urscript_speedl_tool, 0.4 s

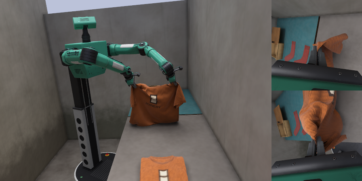R -39 436 1621, 32 79 52, -8 57 -82, 3. L 302 432 1595, 39 77 51, -7 57 -82, 3. Base. Camera 840, -2 28 96, 100 8 0

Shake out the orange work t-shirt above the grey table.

speedl(in_tool([-0.002, 0.007, 0.001, 0.00, -0.01, 0.00]), a=5) # right
rq_move(255) # right
speedl(in_tool([0.000, 0.005, 0.001, 0.00, 0.00, 0.00]), a=5) # left
rq_move(255) # left
set_base([0.000, 0.000, 0.000])
